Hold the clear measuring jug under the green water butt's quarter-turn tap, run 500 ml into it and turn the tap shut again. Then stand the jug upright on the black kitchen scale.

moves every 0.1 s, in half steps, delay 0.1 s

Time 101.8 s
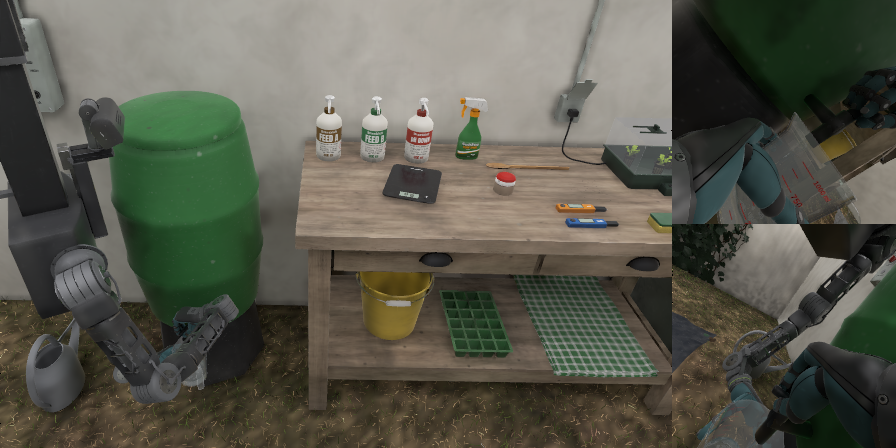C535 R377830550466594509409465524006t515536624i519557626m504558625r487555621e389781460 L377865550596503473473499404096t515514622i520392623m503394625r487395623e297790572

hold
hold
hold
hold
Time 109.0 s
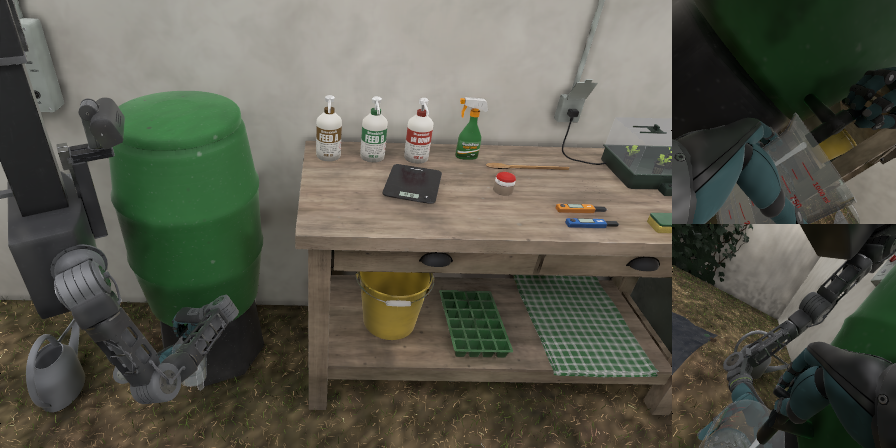C535 R377831549466594508409465524006t514536624i522556626m503558625r487556621e389781460 L377865549596503473473499404096t514514622i520393623m504394625r487395623e297790572

R508496496501508498500
R505496498500518500500 Lt501475503m500511501r501510502
R503496497500526500500t508528487
R503496497500534500500
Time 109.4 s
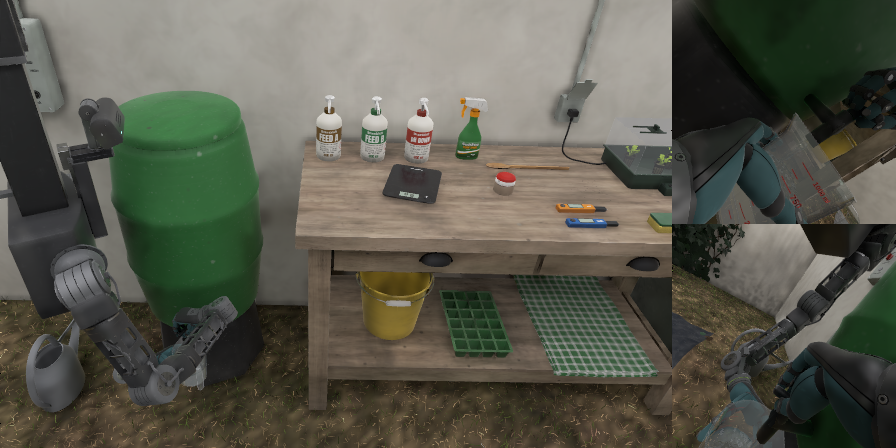C535 R377831549467594511411465529006t514536624i522556626m503558625r487556621e387781458 L377865550596503473473499404096t514514622i520393623m503394625r487395623e297790572

R501496496500538500500
R501496496501540498500
R501496496501538498500
R501496496500538500500i498478489 Lt502475503
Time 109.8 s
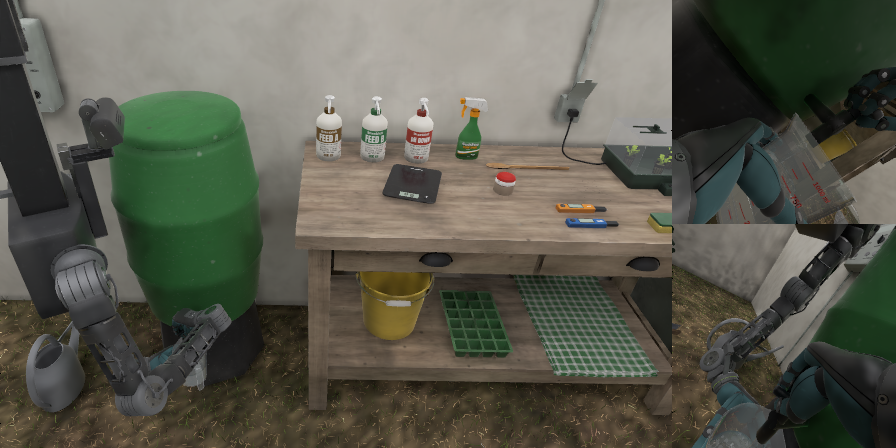C535 R376831550471594519421465550006t515537624i522556626m503558625r487556621e381781449 L377865550596503473473499404096t514514622i520393623m503394625r487395623e297790572

R501496498500540500500
R501496498498540499500
R501496498498540499500
R503496499500540500500
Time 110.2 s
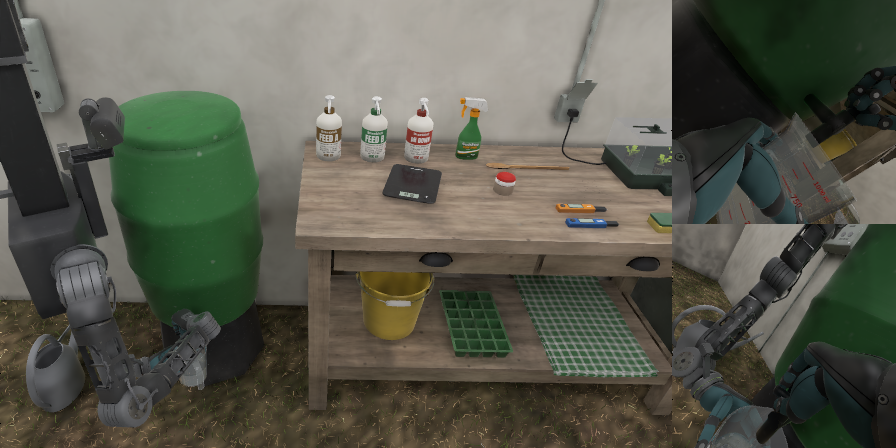C535 R375831550477594525437466570005t515537624i520556625m503558625r487555621e374781441 L377865550596503473473499404096t514514622i520393623m503394625r487395623e297790572

R503496499500540500500e448494468
R501496498500540500500
R501496498500540500500
R503496499500540500500
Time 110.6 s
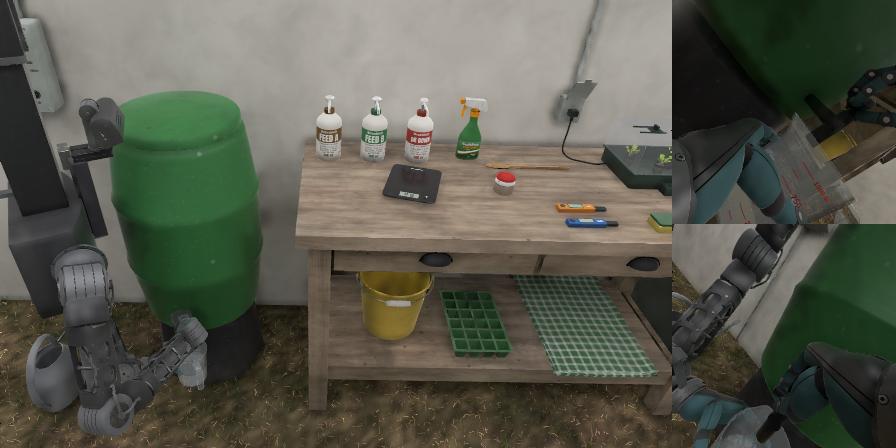C535 R375831551484594531458466584005t515537624i520556625m503557625r487555621e364780436 L377865550596503473473499404096t514514622i520393623m503394625r487395623e297790572

R503494499498540499500
R503494499498540499500
R503494499501540498500
R503494499501540498500
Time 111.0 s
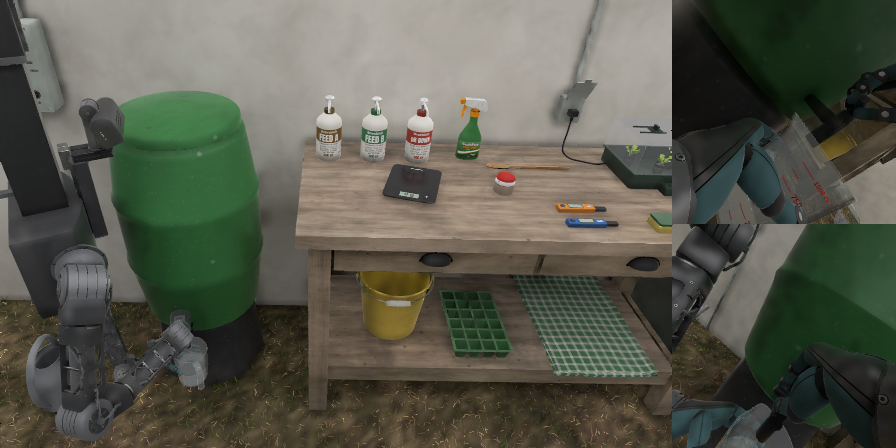C535 R375831552493594533483466592005t516537624i520556625m503557625r487555621e352779433 L377865550596503473473499404096t514514622i520393623m503394625r487395623e297790572

R503494499500540500500e398496518
R504494501500540500500
R505494504500540500500
R506494502500538500500i500482491
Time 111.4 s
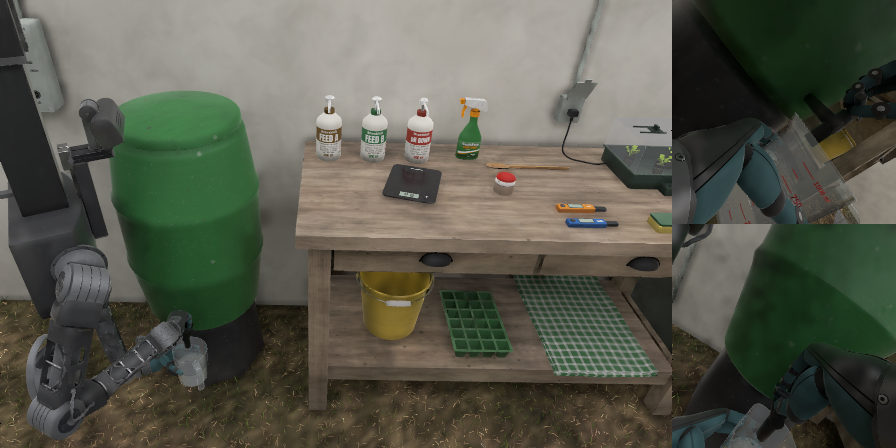C535 R374831553502594534508466594005t514536624i520554624m503558625r487558622e333778436 L377865549596503473473499404096t514514622i520393623m503394625r487395623e297790572

R508494501500534500500e416480538
R509494499499524497500t511531486i500485493r501490495e446484525
R511494498499516497500e469490514
Ri500488495
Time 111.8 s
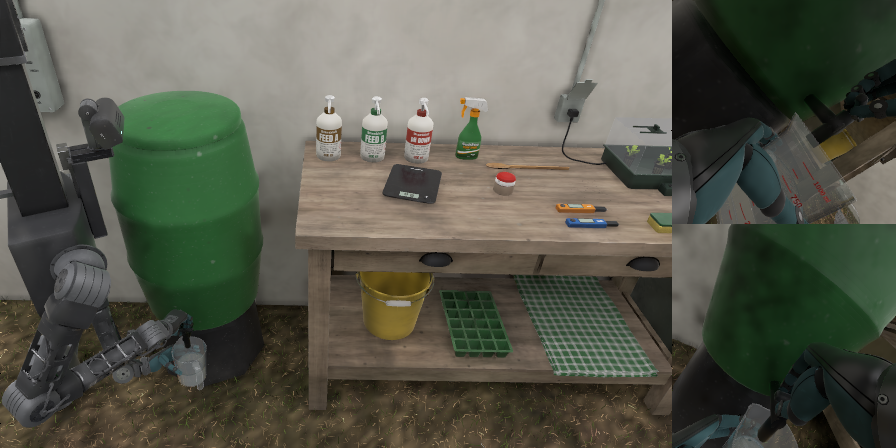C535 R374831554510594533527466590006t511534624i520550623m503558625r487561623e318775442 L376865550596503473473499404096t514514622i520393623m503394625r487395623e297790572

Rt512532486i494493497m501492497 Lm501511501r500509502
hold
Ri496491495
Rt509525491i499492496m501493497r501491497
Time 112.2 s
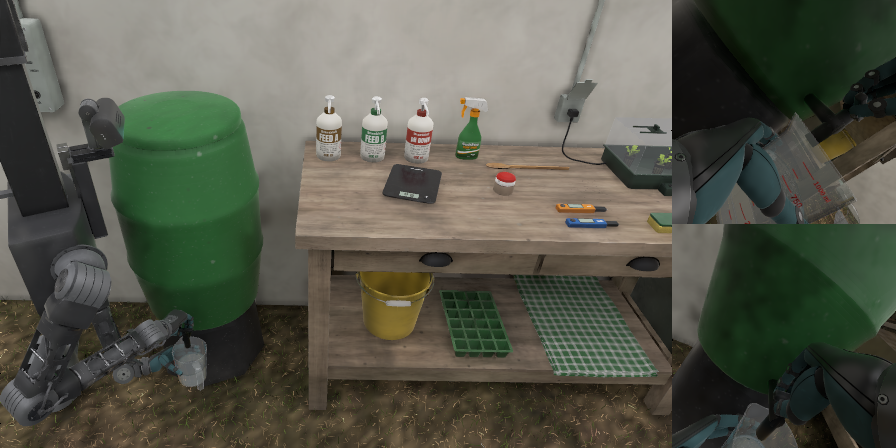C535 R374831553511594532529466589006t513534624i521550624m503559626r487562623e317775442 L377865549596503473473499404096t514514622i520393623m503394625r486395623e297790572

Rt503509498i500497499m500498499r500497499
Rt500499500i501501500m500501500r500501500
Rt500497500i501503500m499503500r500503500
Rt500496500i501505500m500505500r500505499
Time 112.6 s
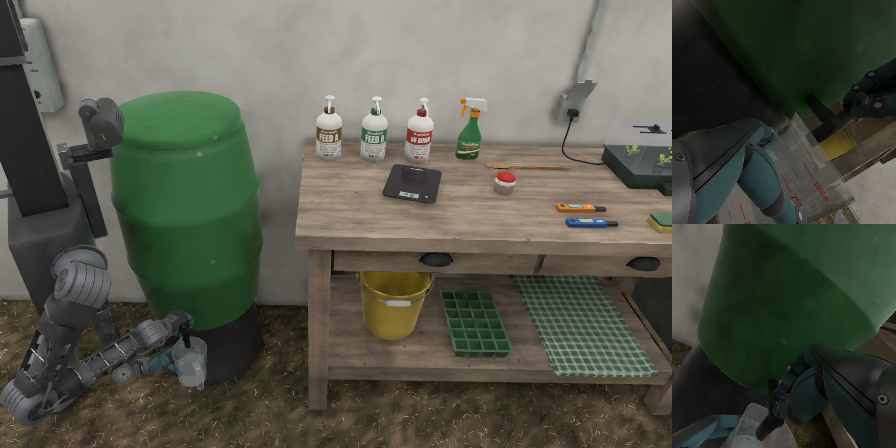C535 R375831553511594532530466589009t513532625i521551624m503560626r487563623e316775443 L377865549596503473473499404096t514514622i520393623m503394625r486395623e297790572

Rt501486499i501517501m500514499r500511499
Rt502485499i500520501r500511499
R497500501t501492500m501508500r500507499 L500498500
Ri499507500m501502500r500501500
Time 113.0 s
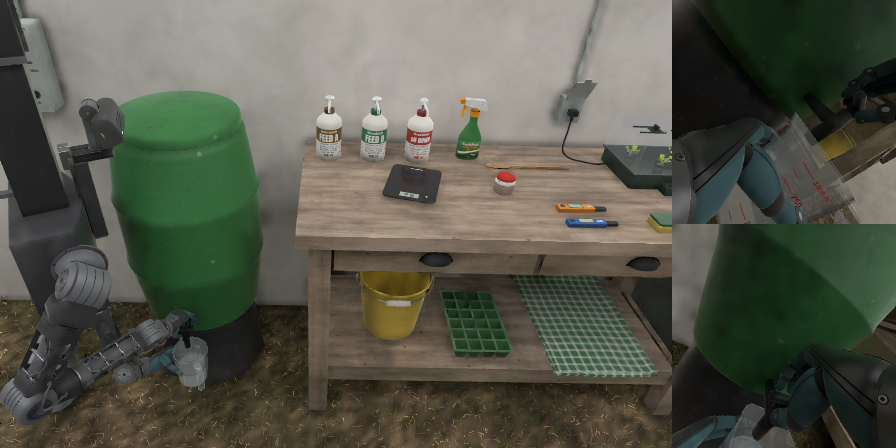C535 R375830553511594532530466589035t514520624i523567625m503572625r487574622e316774443 L377865549596503473473499404096t514514622i520393623m503394625r486395623e297790572

Rt500502500r500499500
hold
R500498500t500501500 L498500499
R501494498500498500500e518502485 L494502498
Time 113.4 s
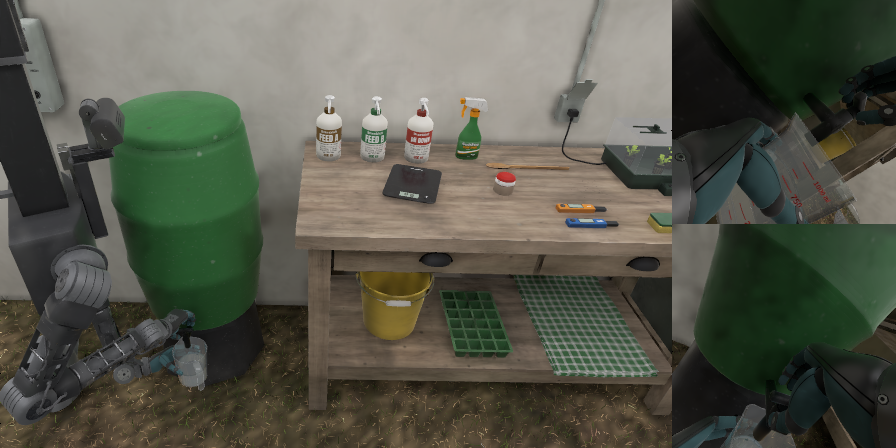C535 R375830553511594532530466589040t515519624i522574625m504574625r487575622e315774443 L377865549596503473473499404096t514514622i520393623m503394625r486395623e297790572

R499488496500492500500e529504474 L484506496499500504500e496502505
R502480490500488500500e532502471 L475510493498500506500e490502509
R500474487500486500500e535500468 L461512490498500506500e484502509
R498468487500484500500 L447510489498500506500
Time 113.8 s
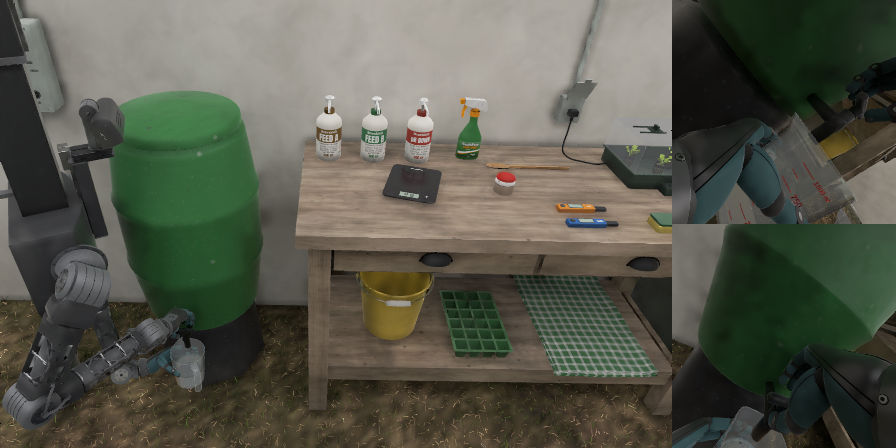C535 R375828552510594533526466590040t515519624i522574625m504574625r487575622e320775439 L374866548596505473473497404096t514514622i520393623m503394625r486395623e296790572

R497466486500482500500 L431508485
R497466484499480502500 L423504485499500502500
R502470484499478502500 L420498481
R507470481502478501500 L422492480
